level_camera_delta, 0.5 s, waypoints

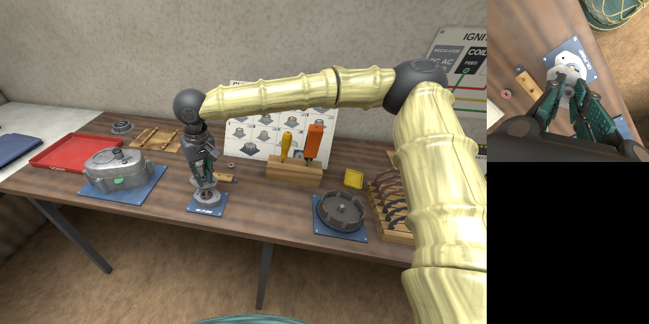R -126 464 469, -1 100 1, -86 -1 -50, 18. Base. Camera 571, 0 65 76, 100 0 0

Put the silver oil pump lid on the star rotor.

R509522482500497500491 B500500500
